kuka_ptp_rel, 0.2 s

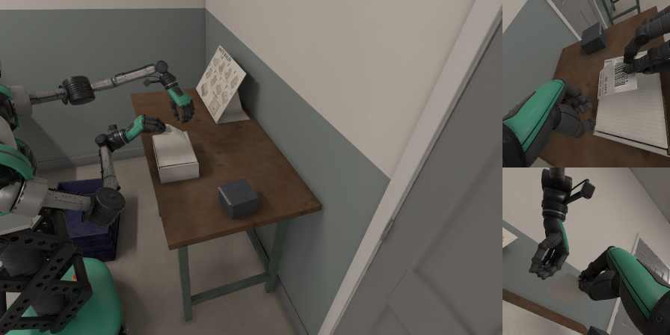R joints 59 9 -80 95 -55 -91 84, 569 47 1070, 93 -21 -31, 30 -7 95, 0, tips 15 41 124, 22 50 126, 4 52 125, -12 47 120, -28 49 110. L joints 88 13 -49 35 81 -83 -51, 669 106 1048, -1 2 -100, -38 92 2, 15, tips 15 -32 124, 21 -62 125, 4 -62 125, -13 -63 121, -27 -65 109. Torso joints 272. Base. Camera 236 -1037 1771, 46 63 -63, 84 -53 8

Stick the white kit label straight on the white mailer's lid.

R: PTP_REL {A1 -0.34, A2 -0.14, A3 -0.34, A4 -0.73, A5 -0.73, A6 0.00, A7 1.06}
L: PTP_REL {A1 0.08, A2 -0.14, A3 0.00, A4 -0.34, A5 0.00, A6 0.04, A7 -0.18}
L: GRIP(15.5)
